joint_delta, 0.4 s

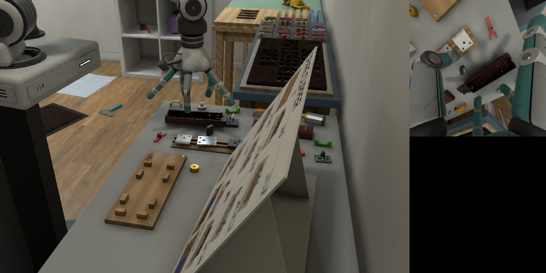R joints -26 22 120 -1 38 -72, 460 197 903, 0 -1 -100, -16 99 -1, 103, tips 0 -64 147, 112 -36 130, 34 46 147, -34 46 147, -113 -37 129. Torso joints 670. Base. Camera 842 -751 1364, -30 81 -50, 94 34 0

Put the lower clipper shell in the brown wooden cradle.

R438559479510460528476t500513500i502499499m493490500r508490500l500500500 B500500500
